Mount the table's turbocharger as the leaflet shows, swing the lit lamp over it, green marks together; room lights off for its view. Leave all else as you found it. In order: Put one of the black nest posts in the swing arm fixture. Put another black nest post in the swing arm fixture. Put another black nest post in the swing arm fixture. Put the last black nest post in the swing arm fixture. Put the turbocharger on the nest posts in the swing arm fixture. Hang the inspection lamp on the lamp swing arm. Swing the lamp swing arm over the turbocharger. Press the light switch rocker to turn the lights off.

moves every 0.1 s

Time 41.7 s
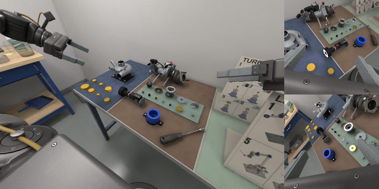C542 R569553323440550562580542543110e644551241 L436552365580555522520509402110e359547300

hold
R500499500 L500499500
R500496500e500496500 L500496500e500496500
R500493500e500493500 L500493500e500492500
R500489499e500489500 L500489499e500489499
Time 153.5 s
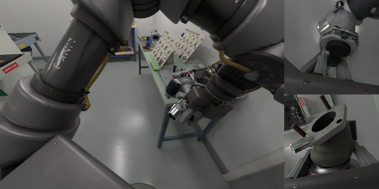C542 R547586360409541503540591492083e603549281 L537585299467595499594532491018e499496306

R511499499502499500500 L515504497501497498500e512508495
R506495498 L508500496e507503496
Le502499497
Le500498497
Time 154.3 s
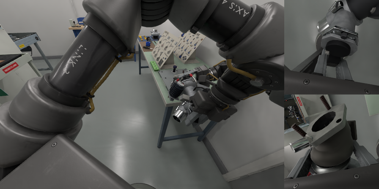C542 R551589360409542502542591493083e602551282 L543589299469595499595531494018e502499305

Le500498497 B501500498
Le500497497 B503500495
Le500497496 B505500491
Le500497496 B507500488
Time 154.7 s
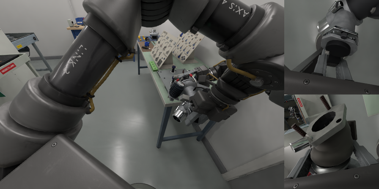C542 R551589361409542502542590493083e602551282 L543589299469595499595530494018e503499305

B508500485
B510500483
B511500481
B512500479
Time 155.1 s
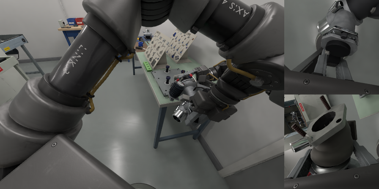C542 R551589361409542503542591493083e602551282 L543589299469595499595531494018e502498305

R501489496 L499493496 B512500478
B512500478
B512500479
L498493495 B511500480
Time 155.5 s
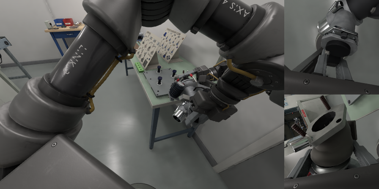C542 R551590360409542503542591493083e602551282 L543589299469595499595531493018e502498305

B510500481
R499488496 B509500483
B508500486
B506500490
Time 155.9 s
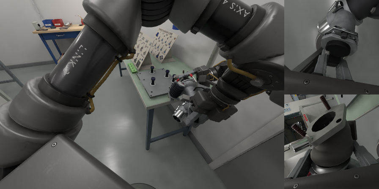C542 R551590360409542503542591493083e602551282 L543589299469595499595531494018e502498305

B504500493
hold
hold
B501500501
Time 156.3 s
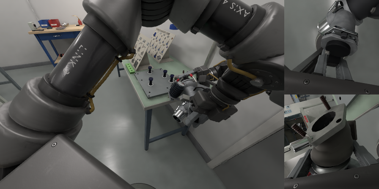C542 R551590360409542502542591493083e602551282 L543589299469595499595531494018e502498305

B502500501
B503500502
B504500503
B504500504
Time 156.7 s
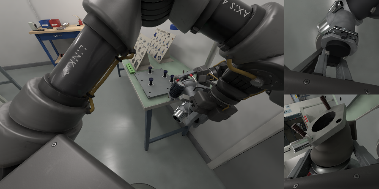C542 R551589360409542502542591493083e602551282 L543589299469595499595531494018e502498305

L498493496 B505500504
Le500498497 B506500505
Le500498497 B507500506
Le500497497 B508500506
